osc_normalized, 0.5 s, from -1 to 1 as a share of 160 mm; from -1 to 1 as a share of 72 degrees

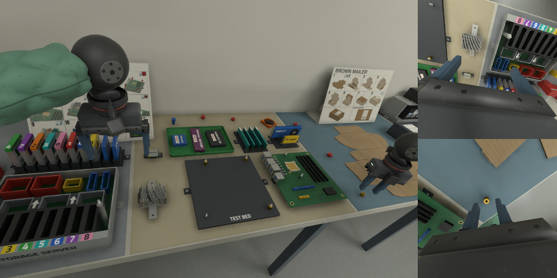R 492 -513 848, 0 0 -100, -50 -86 0, 36. L 583 323 1025, 0 -1 -100, 0 100 -1, 110. Base. Camera 208 247 1380, 72 -27 -64, -23 -96 14

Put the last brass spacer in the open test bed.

[0.011, 0.028, -0.166, 0.000, 0.000, 0.000, 0.35, 0.000, 0.000, 0.000, 0.000, 0.000, 0.000, -1.00, 0.000, 0.000, 0.000]
